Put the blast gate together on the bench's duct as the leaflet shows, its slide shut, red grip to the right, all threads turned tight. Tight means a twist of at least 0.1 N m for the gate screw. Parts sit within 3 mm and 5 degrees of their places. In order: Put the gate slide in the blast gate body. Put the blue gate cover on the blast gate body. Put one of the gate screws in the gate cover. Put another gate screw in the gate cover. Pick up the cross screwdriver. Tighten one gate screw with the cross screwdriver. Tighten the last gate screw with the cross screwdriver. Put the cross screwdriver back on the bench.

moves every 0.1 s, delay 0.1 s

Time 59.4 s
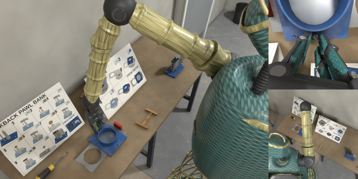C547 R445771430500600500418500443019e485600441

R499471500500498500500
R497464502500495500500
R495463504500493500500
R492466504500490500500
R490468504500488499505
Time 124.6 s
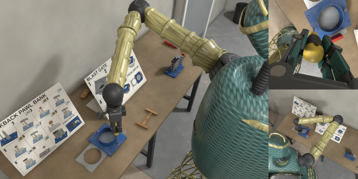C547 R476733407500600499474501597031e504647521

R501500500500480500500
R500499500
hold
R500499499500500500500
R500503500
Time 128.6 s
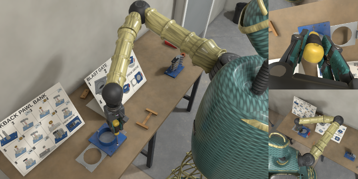C547 R475732408500600499413500451031e505649523

R496482502501473500500e503493502
R495485503500468500500e504496503
R494486503500467500500e504496504
R495486503500467500500e503495501
R495486503500468500500e503496501
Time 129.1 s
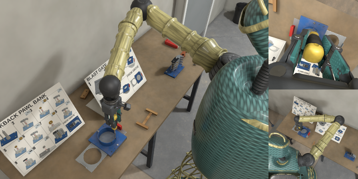C547 R473723410500600499452499412031e507646524

R495486502500468500500e503497502
R495486503500468500500e503497502
R494487503500468500500e503497503
R494487503500468501500e502497500
R494487503500468501500e502498500
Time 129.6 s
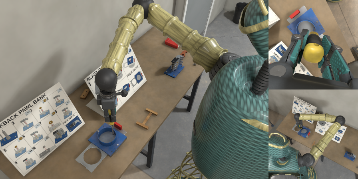C547 R470716412500600499512499401031e508644525

R494487503500468500500e502498501
R494488503500468500500e502497501
R493488504500469500500e501500500
R493489504501469500500e501501502
R492491505500469500500e501500500
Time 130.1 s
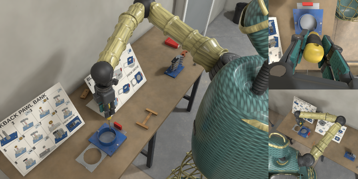C547 R466709414500600499567499426031e510643526

R491492505500469501500e502501502
R490494506500469501500e502502502
R490496507500469500500e502504503
R489498507500468500500e501505502
R489500507500468501500e501506502
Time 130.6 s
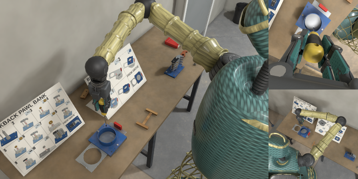C547 R461706417500600499597499477031e511644528

R489503507500468501500e501507502
R490505506500468500500e500506501
R491507506501468500500e499508501
R491508506501468501500e500508502
R492510505500468501500e500508501
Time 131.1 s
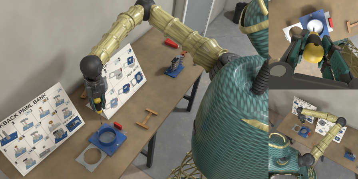C547 R455708421500600499593500538031e511648528

R494510505500467500500e500508501
R494511505500467500500e500509501
R493511504500468500500e500510502
R494512504500468500500e499509500
R495512504500468500500e500507501
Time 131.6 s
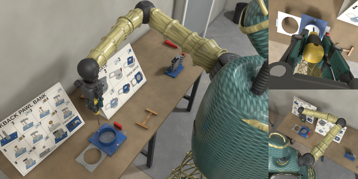C547 R451715424500600499553501585031e511653529

R495512504500469501500e501508502
R495512504500469501500e501508502
R495514504500470500500e501508502
R496516503500474500500e499508499
R497519501500483500500e499510500
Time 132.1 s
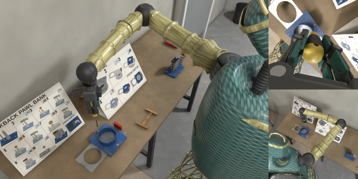C547 R448722427500600499497501600031e511657530

R499520500500492500500
R500513500
hold
hold
hold
hold
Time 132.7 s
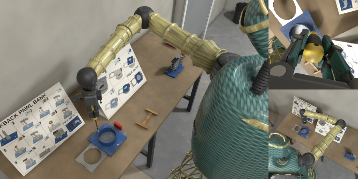C547 R447729427500600499485501599031e510661530

hold
R500506500
R501511500
R501512500
R500509500500503500500
R500505499500521500500e499506499
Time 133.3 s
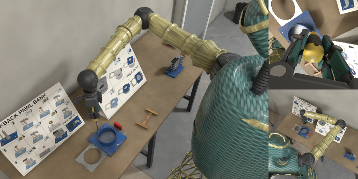C547 R448733427500600499486501599031e510662530

R500503499500540501500e501505501
R500502499500548500500e500504500
R499502499500550500500
R499502499500550500500e499499499
R499502500500550500500e500503500
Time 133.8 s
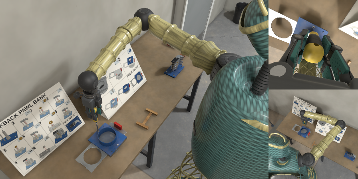C547 R447734427500600499552501585031e510663529

R499502500500551500500e500504500
R499502500499551500500
R500502500500550500500e500502500
R500502500500550500500
R500502500500550500500e500503500
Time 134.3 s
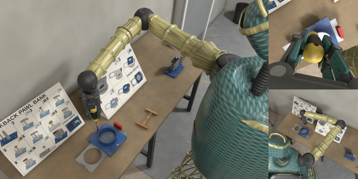C547 R447734427500600499600500506031e510663530

R499502500500550500500
R499502500499550500500e501504501
R500502501499551500500
R500502501500551500500e501502501
R500502500500550500500e500503500
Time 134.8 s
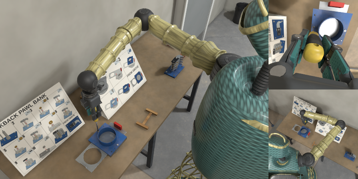C547 R447734428500600499562500422031e510664530

R501502500500550500500e501503501
R501502500500550500500
R501502500499550500500e502502502
R501502500499551500500e502505502
R501502500499551500500
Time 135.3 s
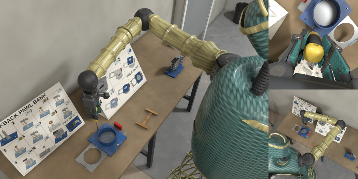C547 R447734428499600500472500404031e511664530

R501502500499550500500
R501502499500550500500
R500501499500549500500
R500499499500531500500
R500495500499506500500e502513502
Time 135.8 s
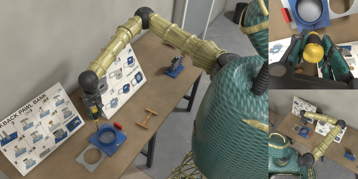C547 R448734428500600500406500467031e511661530

R500493500499481500500e502514502
R500496501500461500500e501503501
R499497500500452501500e499498498
R499498498500451500500
R499499499500451500500e499498499
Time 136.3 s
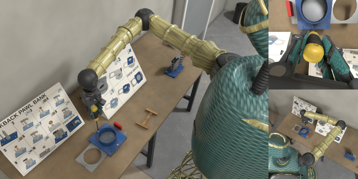C547 R447732428500600499427499432031e511664531

R499499499500450500500e500501501
R500500500500450500500e499502499
R500500499500450501500
R500500498500450501500e500500500
R499498498500450500500e499500499
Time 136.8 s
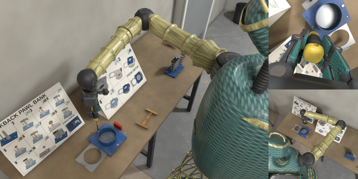C547 R447732428500600499513499401031e511663530

R500499499501450500500e498500498
R500498499500450500500e499500499
R500499499500450500500e500498500
R501501499500450500500e500500500
R501499498500450500500e499500499
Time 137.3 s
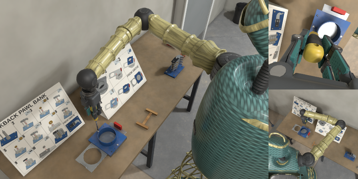C547 R447732428500600499589500454031e510663530

R501498498500450500500e499499499
R501500499500450500500
R501499499500450501500e501500501
R501498499500450501500e501502501
R501500500500449500500
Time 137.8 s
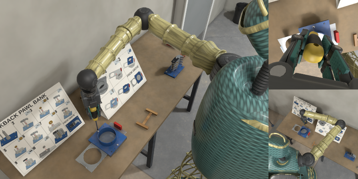C547 R447731427500600499589501547031e510663530

R501499500500450500500e501499501
R501499500500450500500e501502501
R501500500500450500500e501501501
R501500500500450500500e501500501
R501499500500450500500e501500501
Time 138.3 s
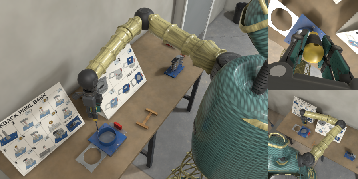C547 R448732427500600499512501599031e511663530

R500498500500462500500
R500499500500482500500
hold
hold
R501506500500500500500
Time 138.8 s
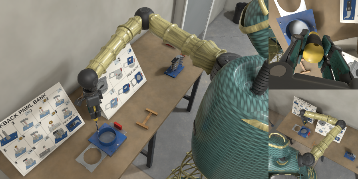C547 R448731427500600499459501591031e511662530

R501511500500503500500
R500508500501520500500e498506498
R500502498501539500500e499505500
R500501499501549500500
R499502499500551500500e499501499
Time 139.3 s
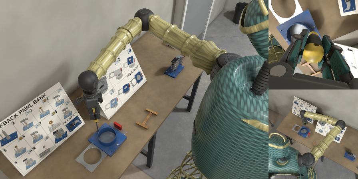C547 R448734427500600499488501599031e511664530

R499501499500551500500e499505499
R500501499500551500500
R499501500500551500500e500500500
R499501499501551500500e499504500
R499501499501551500500
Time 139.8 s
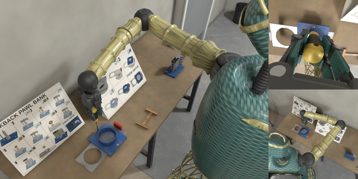C547 R447734427500600499576501565031e510664530

R499501500500551500500e499501499
R500501500500551500500
R500501501500551500500e501502501
R499501500500551499500
R500501500500551499500e499503499
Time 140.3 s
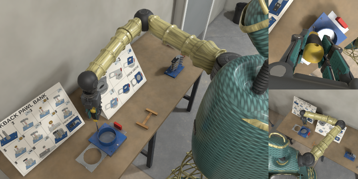C547 R447734427500600499596500473031e510665530

R500501500500551500500
R501501501500551500500e501503501
R500501501500551500500
R500501500500551500500e500503501
R500501500500551500500
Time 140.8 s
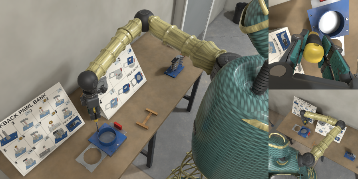C547 R447734428500600499531500405031e511665530

R501501500500551500500e501502502
R501501500500551500500
R501501500500550500500e500502501
R501501500500549500500e501504501
R501501500500549500500e501503501
